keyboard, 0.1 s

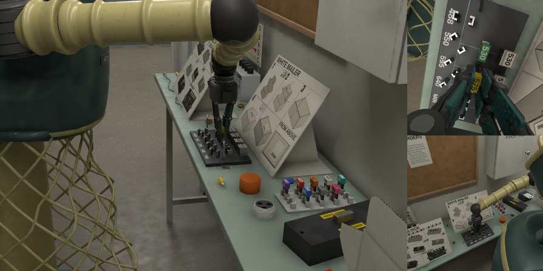R 74 604 1545, 0 100 0, 98 0 21, 12. Camera 1532, 1 38 92, 100 -2 0

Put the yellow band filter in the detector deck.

> f4 x12
